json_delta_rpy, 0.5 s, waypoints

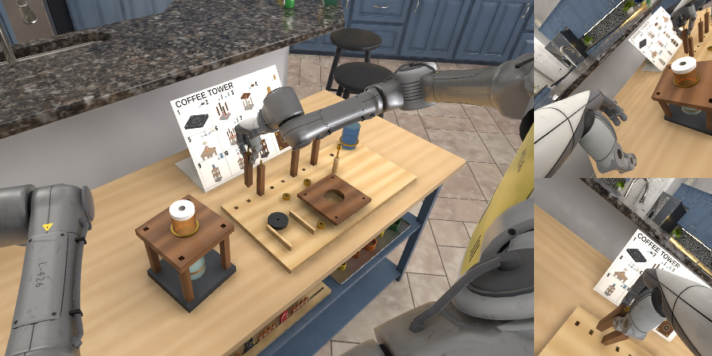R 694 -216 187, 1 0 -100, 97 -25 1, 4, tips 16 35 134, 17 63 135, 7 48 73, -11 45 64. L 726 287 262, 0 0 -100, -77 64 0, 60, tips 12 -13 134, 26 -89 135, 7 -89 135, -11 -44 71. Base. Camera 186 463 836, 42 -64 -65, -83 -56 2

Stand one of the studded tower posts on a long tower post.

{"right": {"position": {"x": -3.7, "y": 17.6, "z": 101.0}, "rotation": {"roll": 0.0, "pitch": 0.3, "yaw": 0.0}, "grip": 0.00, "thumb": {"thumb_x": 1.9, "thumb_y": 20.2, "thumb_z": -6.8}, "index": {"index_x": 3.3, "index_y": -19.9, "index_z": -8.0}, "middle": {"middle_x": 0.1, "middle_y": 0.6, "middle_z": -4.9}, "ring": {"ring_x": 0.0, "ring_y": 1.0, "ring_z": -2.9}}, "left": {"position": {"x": -0.1, "y": -0.1, "z": 0.0}, "rotation": {"roll": 0.0, "pitch": 0.0, "yaw": 0.1}, "thumb": {"thumb_x": 0.2, "thumb_y": 0.8, "thumb_z": 0.0}, "index": {"index_x": -0.3, "index_y": 0.1, "index_z": 0.5}, "middle": {"middle_x": 0.0, "middle_y": 0.1, "middle_z": -0.2}, "ring": {"ring_x": 0.0, "ring_y": 0.0, "ring_z": 0.1}}, "base": {"forward": 0.0, "left": -0.2, "turn_left": 0.0}}
